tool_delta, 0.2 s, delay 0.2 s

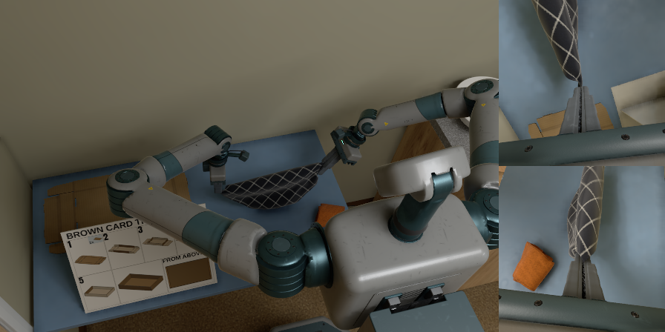R 299 1412 977, -49 86 -13, -25 0 97, 2. L -53 1404 888, 0 100 -1, 7 -1 -100, 1. Base. Camera 1550, 3 82 57, 100 -4 0

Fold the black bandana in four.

R486532523500500500498 L494468526501500500499 B500500500
